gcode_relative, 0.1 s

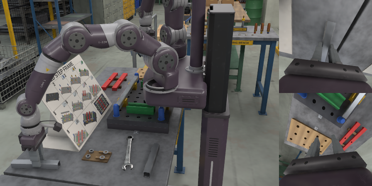R 233 -383 180, 0 -1 -100, 75 67 0, 41. L 468 430 6, 0 0 -100, -15 99 0, 25. Base. Camera -99 1191 643, 22 -89 -40, -97 -22 -3

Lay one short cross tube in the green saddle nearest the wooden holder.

T2 G91 G1 X0.2 Y-0.1 Z1.9 A0.0 B0.0 C0.0 S14.6
